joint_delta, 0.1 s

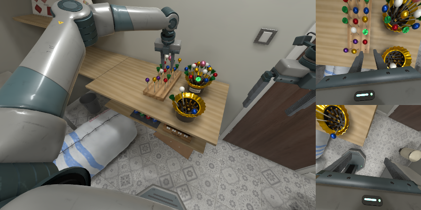R joints 123 53 -108 119 111 -89 62, 494 -282 331, 1 0 -100, 0 -100 0, 128. L joints 107 23 -107 75 98 -77 50, 758 146 274, 22 0 -98, 0 -100 -1, 40. Torso joints 772. Base. Camera 120 21 646, 64 19 -74, 28 -96 0

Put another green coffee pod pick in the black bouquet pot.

R493494498486498501492500 L492492500479502500488500 B487500500
